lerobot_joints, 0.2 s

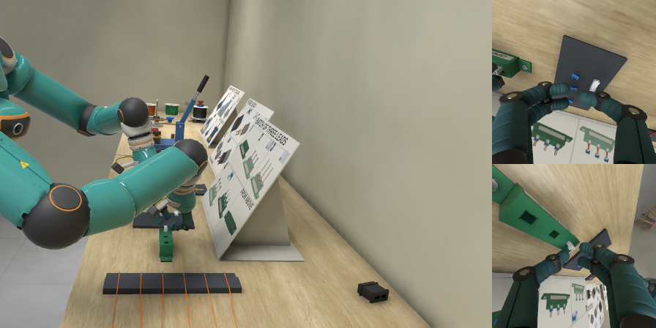R joints 63 31 -41 87 81 -75 -91, 481 32 52, -10 62 -78, -76 46 46, 12, tips 0 -15 145, 12 16 147, -12 12 145. L joints 56 48 -43 120 49 -97 -9, 458 156 51, 29 -3 -96, -24 97 -10, 11, tips 0 14 129, 12 -14 131, -12 -14 131. Torso joints 451. Base. Camera 421 -1020 435, 21 95 -22, 98 -19 9
{"right_j1.pos": 62.6, "right_j2.pos": 30.7, "right_j3.pos": -40.9, "right_j4.pos": 87.3, "right_j5.pos": 81.2, "right_j6.pos": -75.0, "right_j7.pos": -90.6, "right_grip.pos": 10, "right_thumb_x.pos": 0.0, "right_thumb_y.pos": -15.4, "right_thumb_z.pos": 144.6, "right_index_x.pos": 11.5, "right_index_y.pos": 16.0, "right_index_z.pos": 146.5, "right_middle_x.pos": -11.5, "right_middle_y.pos": 12.3, "right_middle_z.pos": 145.5, "left_j1.pos": 55.9, "left_j2.pos": 48.2, "left_j3.pos": -42.7, "left_j4.pos": 119.7, "left_j5.pos": 49.3, "left_j6.pos": -97.3, "left_j7.pos": -9.0, "left_grip.pos": 9, "left_thumb_x.pos": 0.0, "left_thumb_y.pos": 14.4, "left_thumb_z.pos": 129.3, "left_index_x.pos": 11.5, "left_index_y.pos": -13.8, "left_index_z.pos": 131.1, "left_middle_x.pos": -11.5, "left_middle_y.pos": -13.7, "left_middle_z.pos": 130.8, "t1.pos": 450.7, "forward.pos": 0.0, "left.pos": 0.0, "turn_left.pos": 0.0}

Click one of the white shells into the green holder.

{"right_j1.pos": 63.1, "right_j2.pos": 30.8, "right_j3.pos": -40.6, "right_j4.pos": 86.5, "right_j5.pos": 81.8, "right_j6.pos": -75.4, "right_j7.pos": -91.0, "right_grip.pos": 15, "right_thumb_x.pos": 0.0, "right_thumb_y.pos": -20.6, "right_thumb_z.pos": 145.4, "right_index_x.pos": 11.5, "right_index_y.pos": 17.2, "right_index_z.pos": 146.6, "right_middle_x.pos": -11.5, "right_middle_y.pos": 14.9, "right_middle_z.pos": 146.1, "left_j1.pos": 52.1, "left_j2.pos": 46.3, "left_j3.pos": -38.5, "left_j4.pos": 117.5, "left_j5.pos": 44.0, "left_j6.pos": -100.4, "left_j7.pos": 5.6, "left_grip.pos": 9, "left_thumb_x.pos": 0.0, "left_thumb_y.pos": 14.7, "left_thumb_z.pos": 129.5, "left_index_x.pos": 11.5, "left_index_y.pos": -13.7, "left_index_z.pos": 131.2, "left_middle_x.pos": -11.5, "left_middle_y.pos": -13.7, "left_middle_z.pos": 130.9, "t1.pos": 451.0, "forward.pos": 0.0, "left.pos": 0.1, "turn_left.pos": 0.0}
